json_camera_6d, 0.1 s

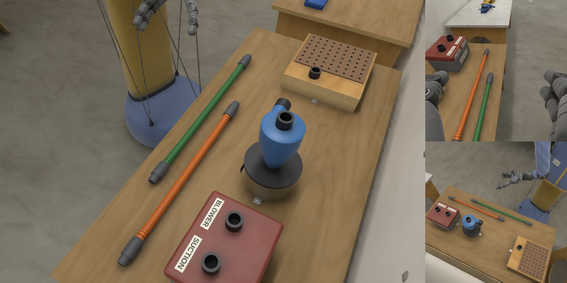R -137 -338 929, -27 96 -11, -92 -23 32, 149, tips 0 -87 177, 15 85 179, -15 85 179. Base. Camera 904, 1 -62 -79
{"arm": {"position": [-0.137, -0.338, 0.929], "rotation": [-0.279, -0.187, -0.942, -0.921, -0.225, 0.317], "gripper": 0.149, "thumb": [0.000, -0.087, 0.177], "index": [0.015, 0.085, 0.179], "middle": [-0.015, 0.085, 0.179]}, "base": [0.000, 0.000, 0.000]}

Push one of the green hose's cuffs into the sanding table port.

{"arm": {"position": [-0.130, -0.347, 0.937], "rotation": [-0.375, -0.191, -0.907, -0.855, -0.309, 0.418], "gripper": 0.132, "thumb": [0.000, -0.077, 0.176], "index": [0.015, 0.075, 0.178], "middle": [-0.015, 0.075, 0.178]}, "base": [0.000, 0.000, 0.000]}
